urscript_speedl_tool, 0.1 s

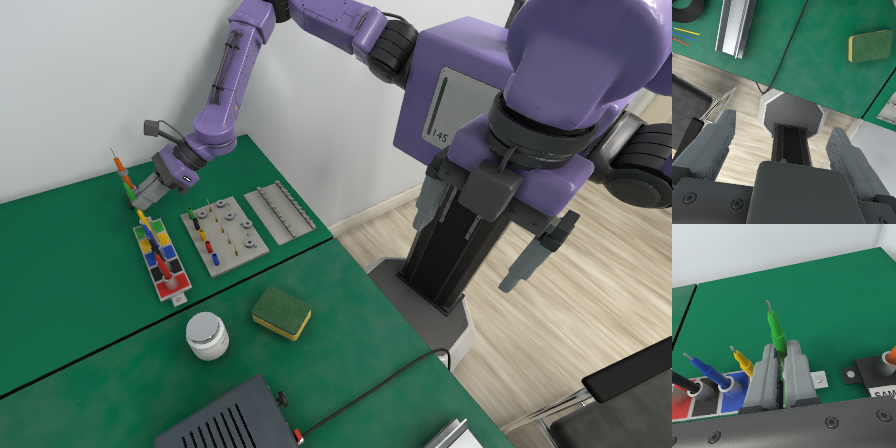R -365 506 494, -71 51 -49, -57 0 82, 10. L 155 260 215, 0 100 0, -70 0 71, 94. Base. Camera 600, 6 74 67, 100 -7 0

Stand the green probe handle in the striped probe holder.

speedl(in_tool([0.000, 0.000, 0.000, 0.00, 0.00, 0.00]), a=5) # right
rq_move(237) # right
speedl(in_tool([0.000, 0.000, 0.000, 0.00, 0.00, 0.00]), a=5) # left
rq_move(0) # left
set_base([0.000, 0.000, 0.00])
